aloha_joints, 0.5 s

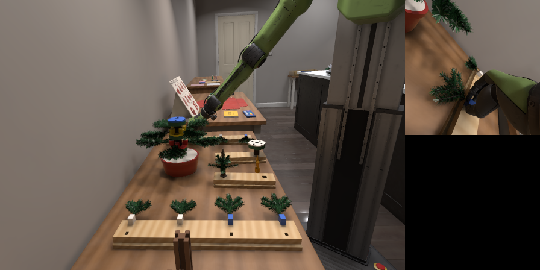R joints -12 43 28 -8 61, 139 -692 770, -22 -19 -96, 59 -81 3, 11, tips 15 33 125, 24 58 126, 6 58 126, -10 40 66. Torso joints 878. Base. Camera 982 103 1170, -71 -63 -32, -65 76 -5
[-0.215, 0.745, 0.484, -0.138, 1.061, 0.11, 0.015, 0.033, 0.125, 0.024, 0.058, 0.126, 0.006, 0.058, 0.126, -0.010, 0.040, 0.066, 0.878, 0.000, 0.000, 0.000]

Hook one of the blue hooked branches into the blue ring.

[-0.262, 0.756, 0.557, -0.177, 1.094, 0.00, 0.017, 0.053, 0.117, 0.022, 0.046, 0.122, 0.005, 0.049, 0.121, -0.010, 0.040, 0.061, 0.878, 0.000, 0.000, 0.000]
